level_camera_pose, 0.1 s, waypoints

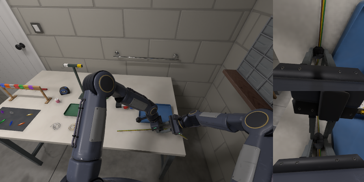R 165 711 420, -73 67 11, -5 -21 98, 31. L 135 714 423, 30 95 0, -2 0 100, 32. Camera 1511, 0 67 74, 100 0 0
R541678355427567511495479598031 L534679356530595500498500600032

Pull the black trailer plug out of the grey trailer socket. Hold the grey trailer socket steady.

R541681356429569512495478597019 L532679356529596502491500600019
